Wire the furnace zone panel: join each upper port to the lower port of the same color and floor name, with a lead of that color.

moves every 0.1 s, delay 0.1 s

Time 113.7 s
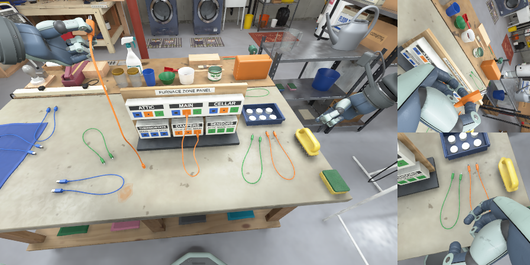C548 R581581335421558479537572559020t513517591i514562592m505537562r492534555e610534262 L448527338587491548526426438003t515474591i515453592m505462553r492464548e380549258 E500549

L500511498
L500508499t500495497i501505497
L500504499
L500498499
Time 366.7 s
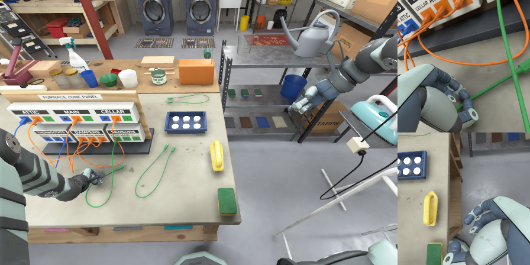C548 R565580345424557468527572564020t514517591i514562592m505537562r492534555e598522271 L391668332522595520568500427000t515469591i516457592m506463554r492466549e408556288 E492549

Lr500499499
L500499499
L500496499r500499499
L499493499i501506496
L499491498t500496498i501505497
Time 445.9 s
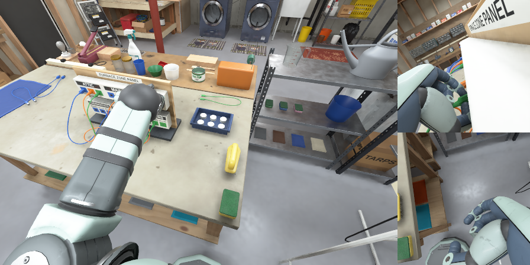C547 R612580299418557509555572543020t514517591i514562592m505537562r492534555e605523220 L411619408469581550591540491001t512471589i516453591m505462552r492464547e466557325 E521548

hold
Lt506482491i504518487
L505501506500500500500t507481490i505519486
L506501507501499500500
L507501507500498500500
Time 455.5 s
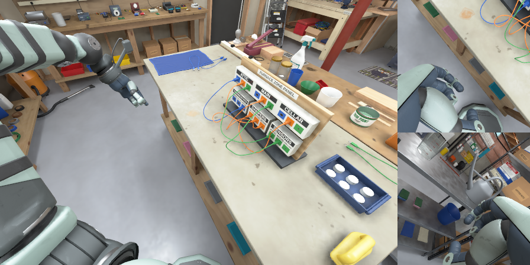C548 R730601238529596501596471503020t514517591i514562592m505537562r492534555e622554219 L457581355568557454514428432019t514483590i514438591m505463562r492466555e426514289 E521548

B505503565
B505502560
B504502554
B504502548
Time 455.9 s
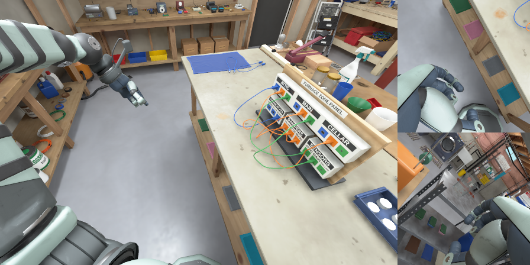C548 R730600238529596501596471503020t514517591i514562592m505537562r492534555e622554220 L457581355568557454514428432019t514483590i514438591m505463562r492466555e426514289 E521548

B503501540
B503501533
B502501525
B501501516
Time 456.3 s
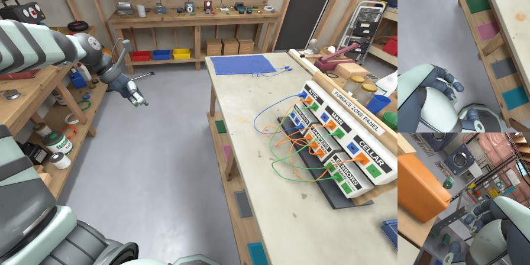C548 R730601238529596501596471503020t514517591i514562592m505537562r492534555e622554222 L457581355568557454514428432019t514483590i514438591m505463562r492466555e425514288 E521548

B501500508
hold
hold
hold
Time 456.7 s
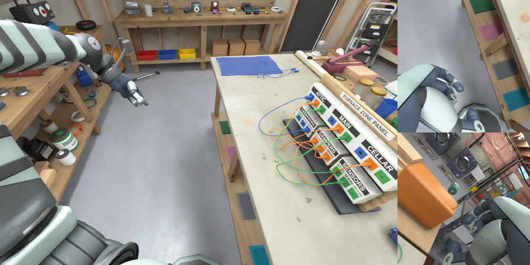C548 R730600238529596501596471503020t514517591i514562592m505537562r492534555e622554224 L457581355568557454514428432019t514483590i514438591m505463562r492466555e424514288 E521548

hold
hold
hold
R498500499 L498501499
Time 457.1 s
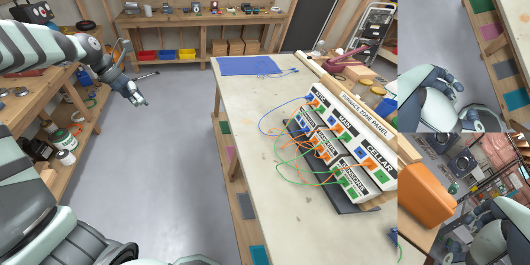C548 R730601238529596501596471503020t514517591i514562592m505537562r492534555e622554224 L457581355568557454514428432019t514483590i514438591m505463562r492466555e424514288 E521548

R498505499e500507501 L499506499e500507502
R498511499e500514501 L499512499e500514501
R498516499e500519501 L499517499e500519501
R498520499e500521502 L498521500e501521502
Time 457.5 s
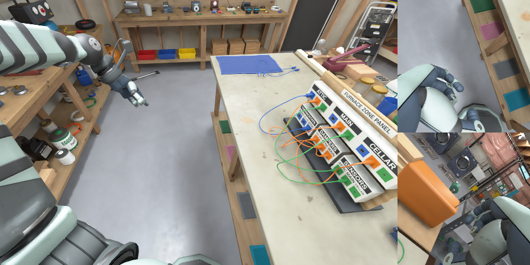C547 R730601238529596501596471503020t514517591i514562592m505537562r492534555e622553224 L457581355568557454514428432019t514483590i514438591m505463562r492466555e424513288 E521548

R498525499e501524502 L498526499e501523503
R498524500e501524501 L498525499e500523503
R498521499e500523501 L499522499e500522502
R498519499e500522501 L499521499e501521502
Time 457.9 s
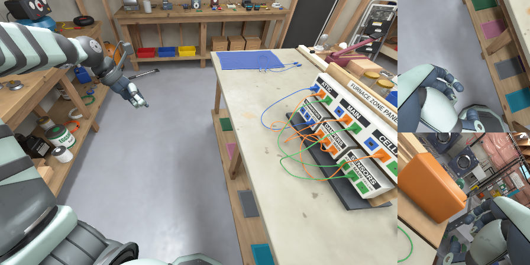C548 R730602238529596501596471503020t514517591i514562592m505537562r492534555e622553224 L457583355568557454514428432019t514483590i514438591m505463562r492466555e424513288 E521548

R498520499e500522501 L498521499e501521502
R498518499e500521501 L498519499e500521501
R498518500e500521502 L499519500e500521501
R498518500e500521502 L499520500e500521502
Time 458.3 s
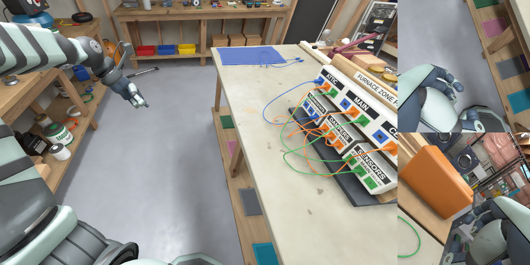C548 R730602238529596501596471503020t514517591i514562592m505537562r492534555e622553224 L457583355568557454514428432019t514483590i514438591m505463562r492466555e424513288 E521548

R498518499e500521501 L498520499e500521502
R498520499e500522501 L498520499e500521501
R498519499e500522501 L499519499e501521501
R498518499e500522501 L499519499e501521501
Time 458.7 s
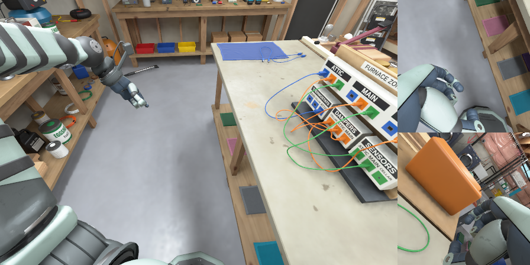C548 R730602238529596501596471503020t514517591i514562592m505537562r492534555e622553224 L457583355568557454514428432019t514483590i514438591m505463562r492466555e424513288 E521548

R499519499e500522501 L498520499e500522501
R498519499e500522502 L498520499e500521501
R498515500e500520502 L499516499e500521500
R498509500e500515501 L499511500e500516500
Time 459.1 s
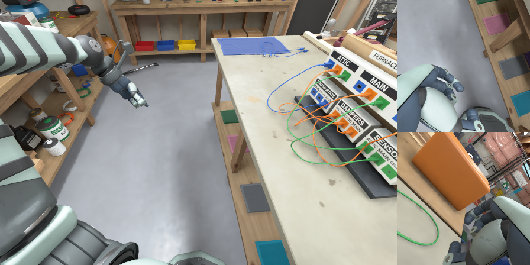C548 R730602238529596501596471503020t514517591i514562592m505537562r492534555e622553224 L457582355568557454514428432019t514483590i514438591m505463562r492466555e424513288 E521548

R498503499 Le500508501
hold
hold
hold
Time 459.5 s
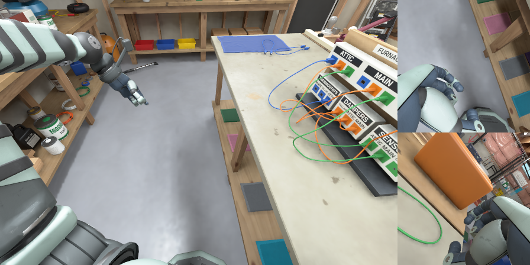C548 R730600238529596501596471503020t514517591i514562592m505537562r492534555e622554224 L457581355568557454514428432019t514483590i514438591m505463562r492466555e424514288 E521548

L499501499
E499500
E487499
E461498
